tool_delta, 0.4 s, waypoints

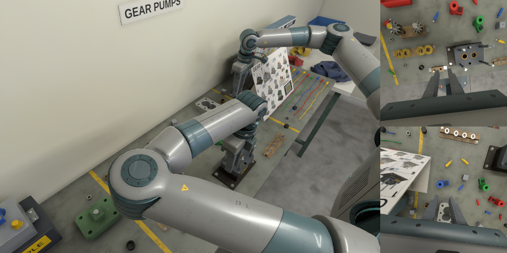R 259 606 897, 0 100 0, -63 0 -77, 34. L 168 602 444, -1 100 1, 66 -1 75, 27. Base. Camera 777, 3 69 72, 100 -4 0

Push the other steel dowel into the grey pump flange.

R500500500 L468443597501499500500 B500500500
